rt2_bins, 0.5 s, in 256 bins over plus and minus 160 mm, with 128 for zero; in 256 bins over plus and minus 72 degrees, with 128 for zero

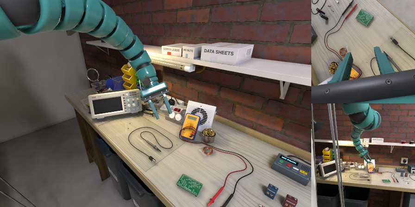R 688 -232 997, -5 -62 -79, -86 43 -28, 46. Camera 292 -644 1331, 58 68 -45, 75 -66 -2

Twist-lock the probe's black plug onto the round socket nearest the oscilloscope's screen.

0 79 137 94 107 161 159 149
